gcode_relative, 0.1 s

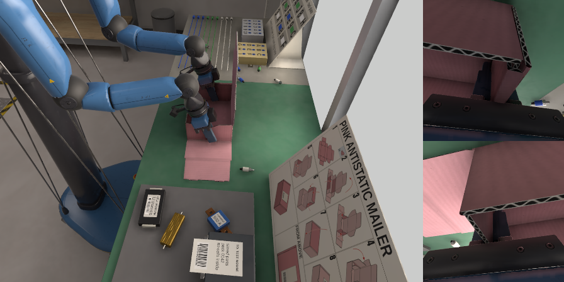R 523 -114 19, 35 1 -94, -3 100 0, 7. L 517 114 21, 34 1 -94, -3 100 0, 14. Base. Camera 568 -814 731, -5 69 -72, 100 8 1

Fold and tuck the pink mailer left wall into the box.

T1 G91 G1 X0.0 Y0.0 Z5.0 A0.0 B0.0 C0.0 S3.9
T2 G91 G1 X0.0 Y0.0 Z0.0 A0.0 B0.0 C0.0 S9.2
